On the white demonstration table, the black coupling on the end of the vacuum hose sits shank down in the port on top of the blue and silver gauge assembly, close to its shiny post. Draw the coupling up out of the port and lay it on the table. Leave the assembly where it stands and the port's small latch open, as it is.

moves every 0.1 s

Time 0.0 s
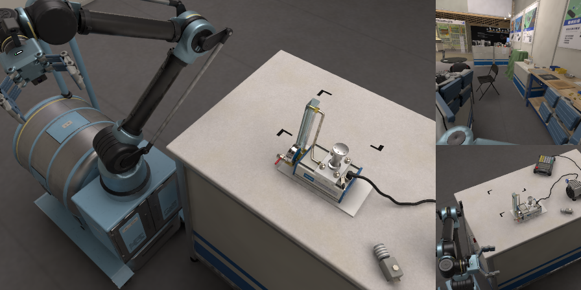C551 R415624376560506420420517442120

R497499502
R501501500499499501500
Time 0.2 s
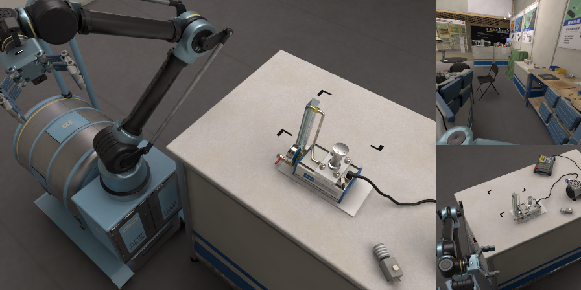C551 R415624376560506420420517442120

R511504499498498504500
R519505498497498507500
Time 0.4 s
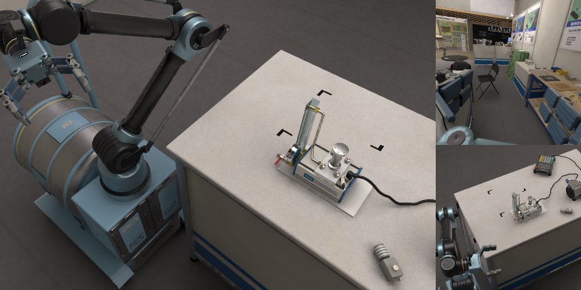C551 R418625375561507421421514441120

R521505498497498510500
R521505498497497511500
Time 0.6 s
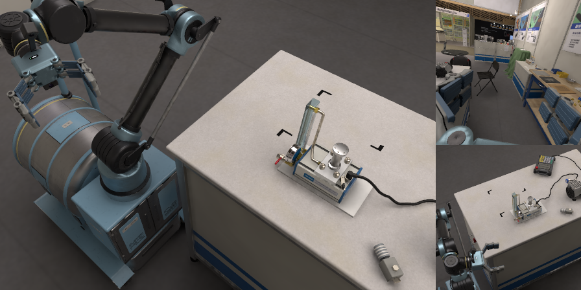C551 R424627374561510422421505439120

R520506498497497511500
R520505499497496511500
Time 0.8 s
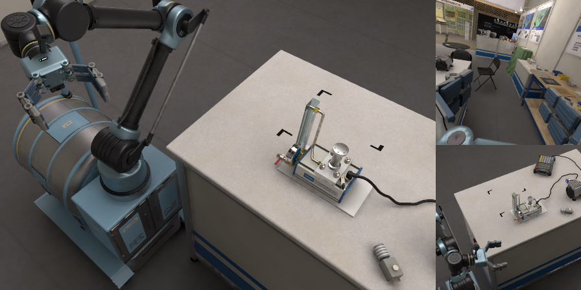C551 R428628373562512423422500437120

R520505499498496512500
R520506499498496513500
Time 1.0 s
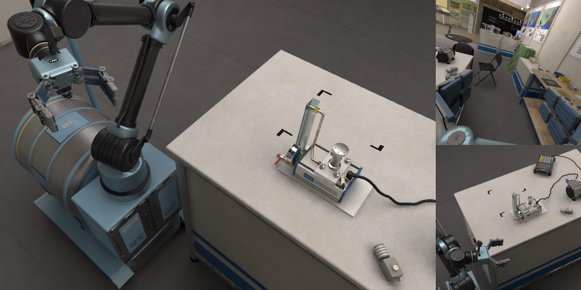C551 R434629372563517425425490435120

R520506499498495514500
R521505499498494515500
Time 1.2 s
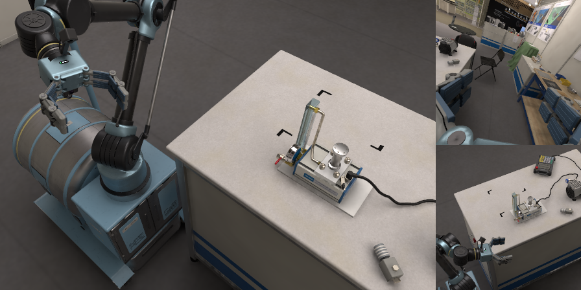C551 R438630372564521426428484433120

R522505498498493515500
R522505499497493515500
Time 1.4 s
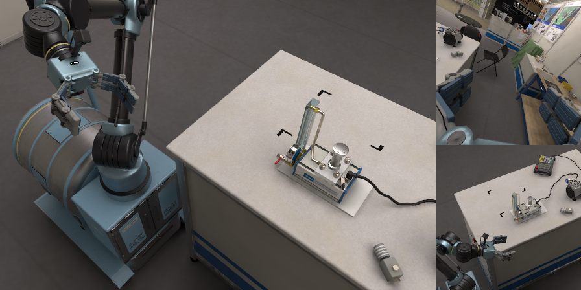C551 R445632371565528429435473429120

R524505499496492517500
R527505499496490519500
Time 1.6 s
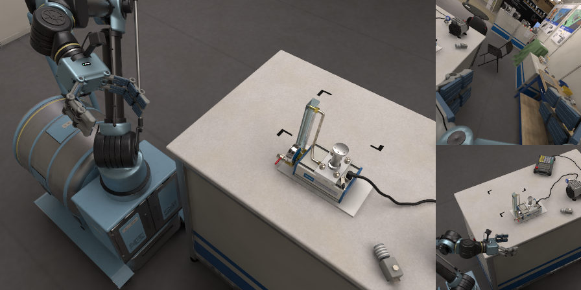C551 R451633371565534432443463427120

R530506498495488520500
R532506499494486521500
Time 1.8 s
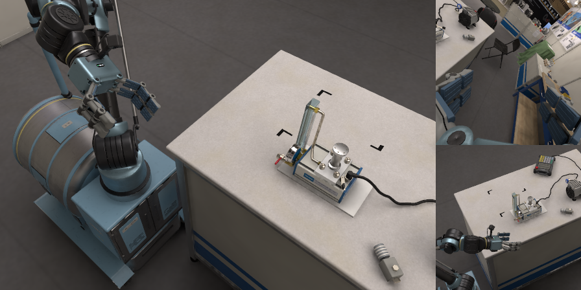C551 R458635370565541436455452424120

R534506499493485521500
R535507499492484521500
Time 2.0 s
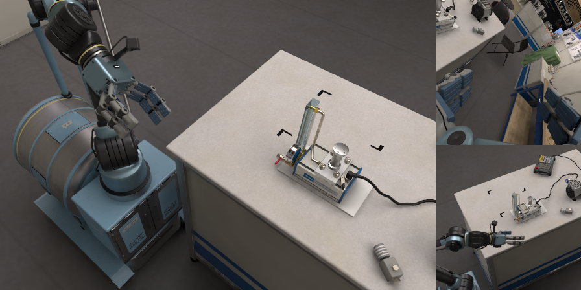C551 R463636370565546439467445423120

R535507500491482520500
R535506501490482519500
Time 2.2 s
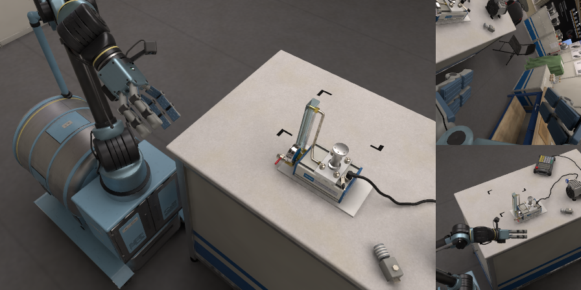C551 R473638370565553445490434426120

R535506500489481518500
R534506501488481516500
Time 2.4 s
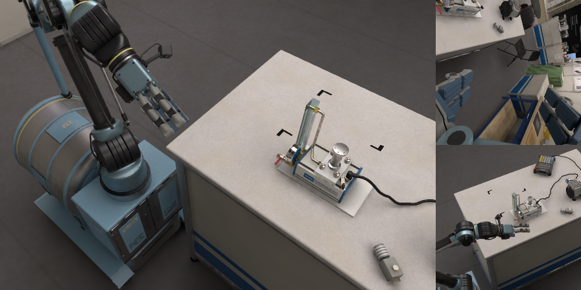C551 R478639370565555447504429430120

R534506501487481514460
R534506502485481513460
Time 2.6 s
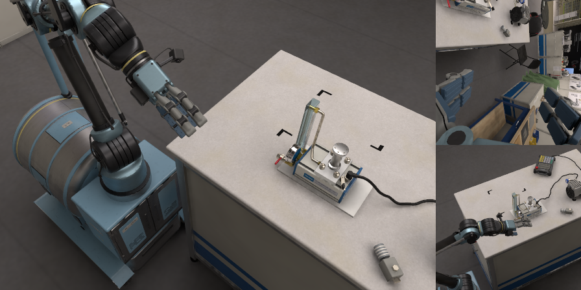C551 R488641371566558451524423441115

R535506501484480512460
R534506502484480512460
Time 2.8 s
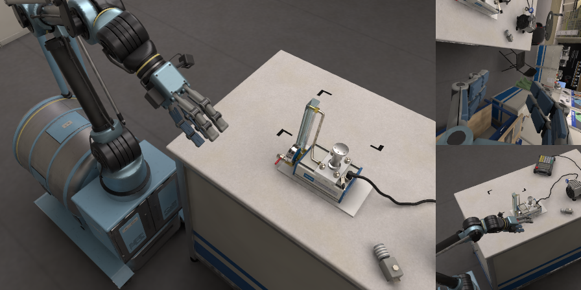C551 R495643371567558454539419456069

R534506502484481511460
R534506503483481511460
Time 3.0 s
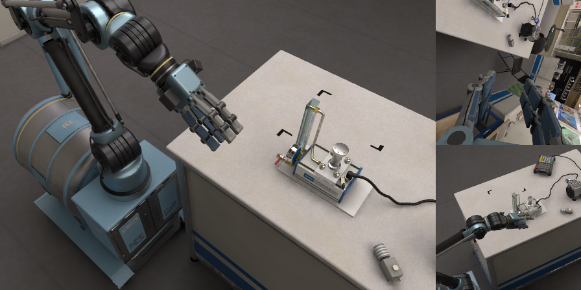C551 R502644372569558456550418471044

R534506503483481511465
R533507504483481511500
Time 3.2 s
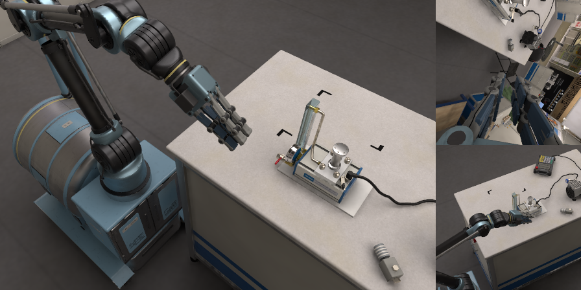C551 R510646372570558458559420489020

R534506504483481510500
R534506504483481510500
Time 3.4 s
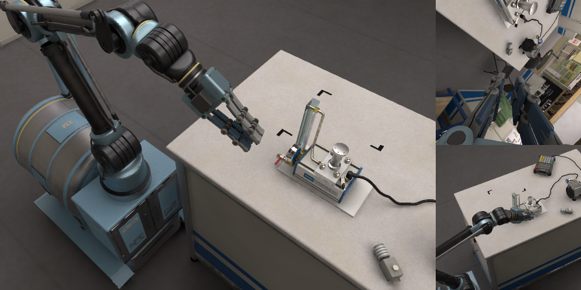C551 R517647373571558460565425507020

R535506504482481510500
R535507505482481510500
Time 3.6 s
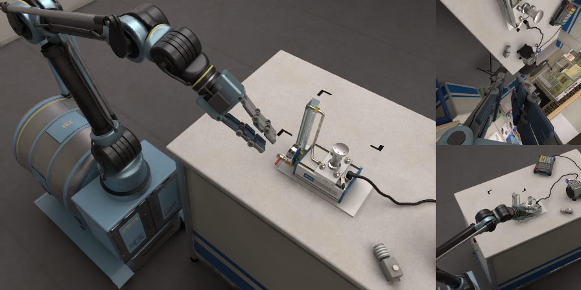C551 R522648374572558462568430521020

R535507506482481510500
R536507505482482510500
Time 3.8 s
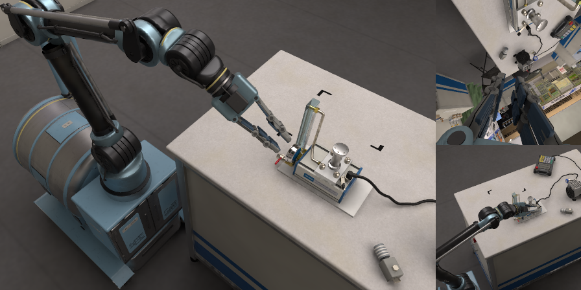C551 R532651375573558464568441544020

R537507506482483511500
R538508507483483513500
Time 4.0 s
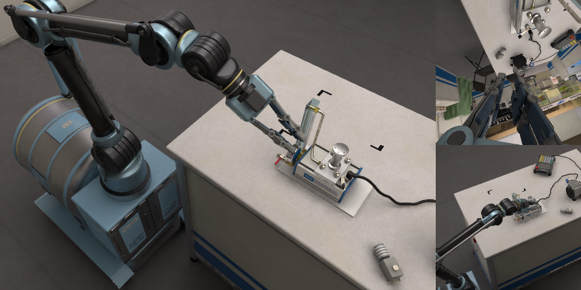C551 R538652376573559465567450555020

R538509508485483516500
R538510508487483518500
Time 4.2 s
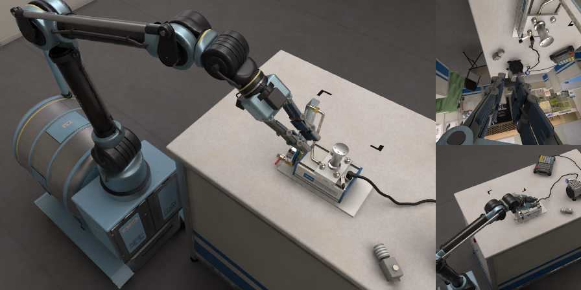C551 R548655378569564467563469571020

R538510508490483519500
R538510509492483519500
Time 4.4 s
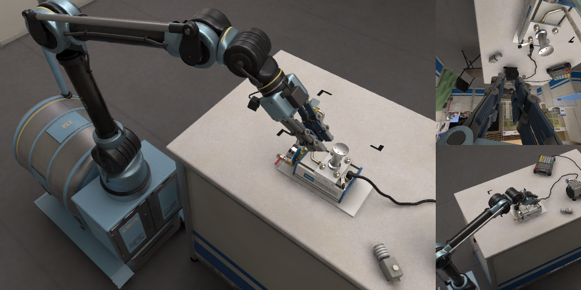C551 R554656379565569469559479578020

R539512509494484520500
R541513511497485522500
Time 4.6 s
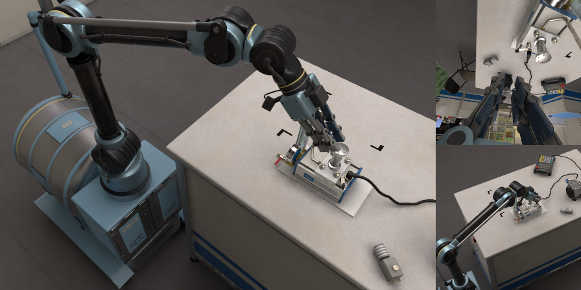C551 R564660382556579474549494587020

R542515512502489522500
R540515513507494521500
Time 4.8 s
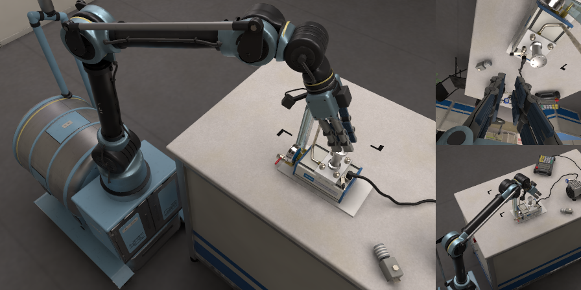C551 R571662384547585477544500590020

R537516513509498519500
R534516513509500516500
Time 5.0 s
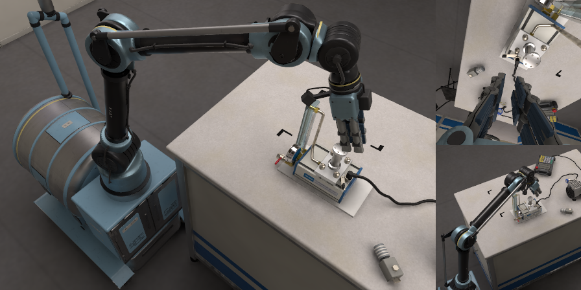C551 R581667387532594485542501591020

R528515512507501514500
R520512509505500510500
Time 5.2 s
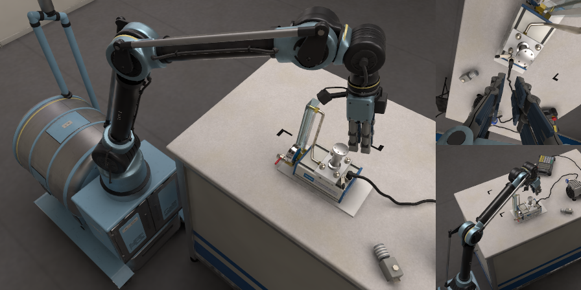C551 R586670389522597489543501590020

R513509507504500506500
R506504504502500503500
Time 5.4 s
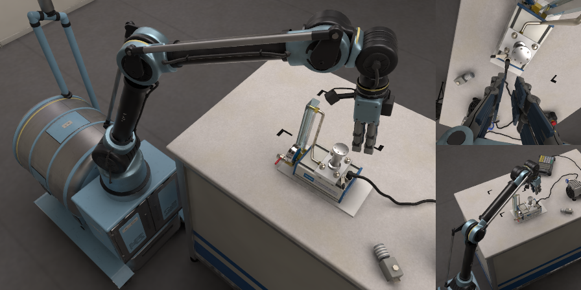C551 R589672391519598491543500590020

hold
R499498501
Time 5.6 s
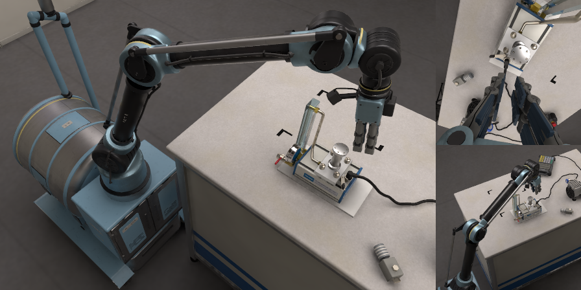C551 R589672391518598491542500591020

hold
hold
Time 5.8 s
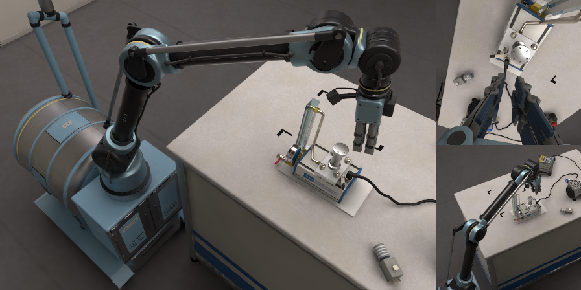C551 R589672391518598491542500591020

hold
R498497501
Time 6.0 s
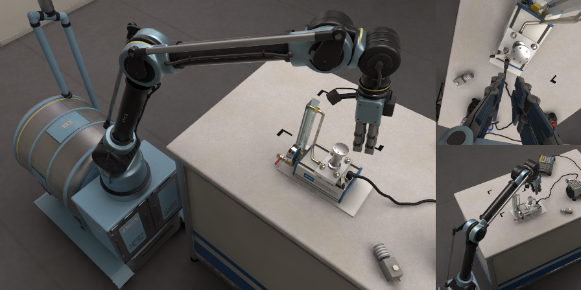C551 R589672391518598491542500591020

R498497502
hold
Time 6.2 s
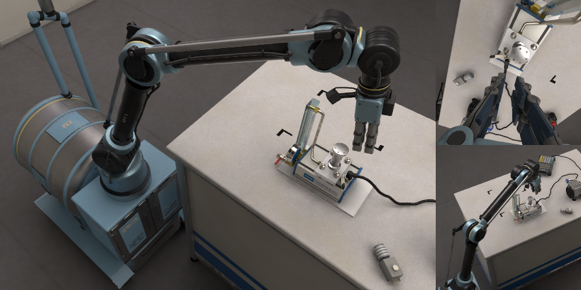C551 R589671391518598491542500591020

hold
hold
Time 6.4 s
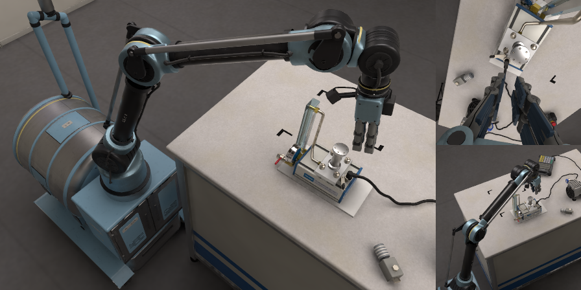C551 R589671391518598491542500591020

R501504497501500501500
R503511493502500503500
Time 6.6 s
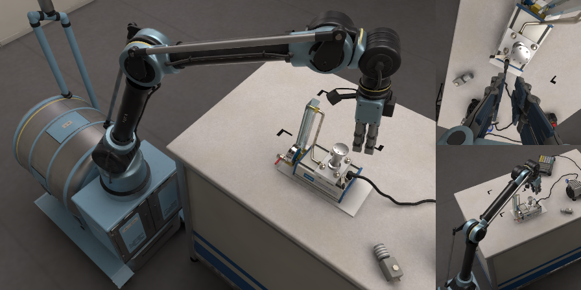C551 R589673390517598492542500591020

R504521490503500506500
R502527492504500509500
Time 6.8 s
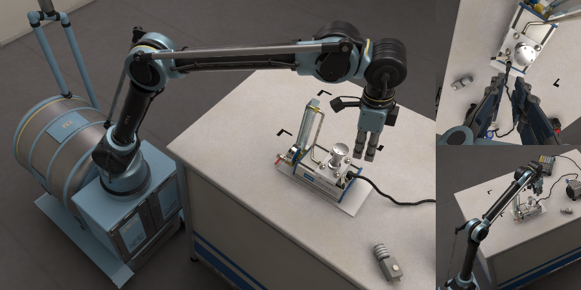C551 R590678388513599494542500591020

R502530494505500510500
R501529497506499511500
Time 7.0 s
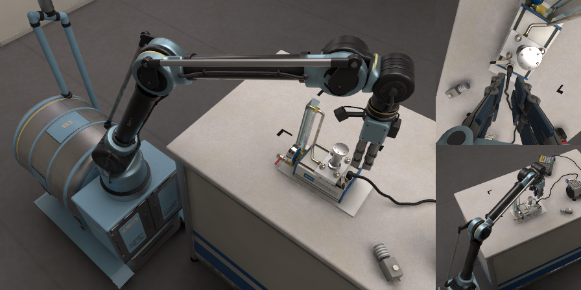C551 R590684387505600498542500591020

R500527499506499511500
R500525500505500510500
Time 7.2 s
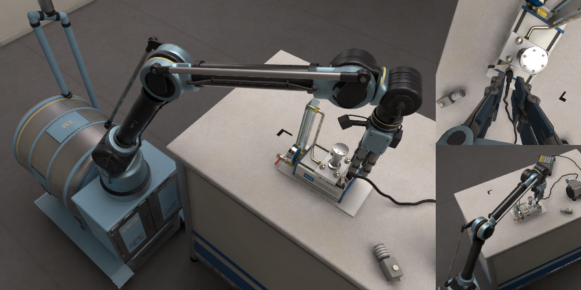C551 R590690386497600502542499591020

R499520501503500507500
R499517500502500504500
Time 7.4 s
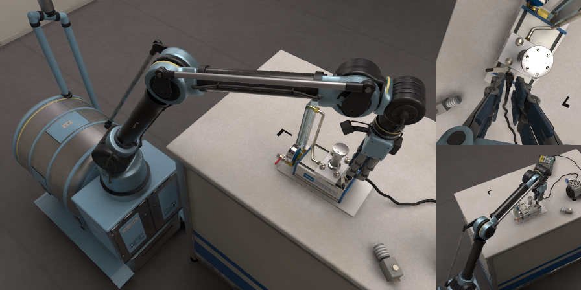C551 R590694386493600503542500591020

R499513501
R499511501
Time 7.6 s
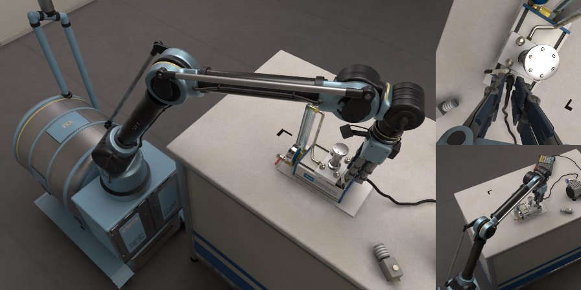C551 R591697386492600504542499591020

R499509501
R499507500
